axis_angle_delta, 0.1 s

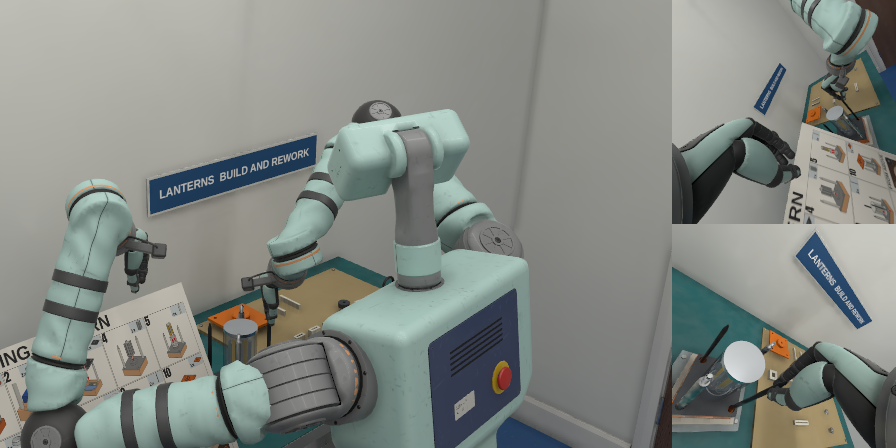R 405 -75 166, 3 -3 -100, 83 -56 4, 0, tips 14 30 105, 14 45 106, 6 37 57. L 426 200 324, 10 -14 -99, -58 80 -17, 9, tips 13 -29 105, 18 -50 105, 4 -50 106. Base. Camera -573 1013 957, 57 -73 -39, -78 -63 5

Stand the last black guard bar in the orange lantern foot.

right position: 0.0 0.1 -0.3; thumb: 0.1 0.7 -0.2; index: 0.1 -0.5 -0.2; middle: 0.0 0.0 0.0
left position: 0.0 0.0 0.0; rotation: 1.00 0.02 -0.02 0.1; gripper: 0.8; index: 0.0 0.0 -0.1; middle: 0.0 0.0 0.0
base: 0.0 0.0 0.0
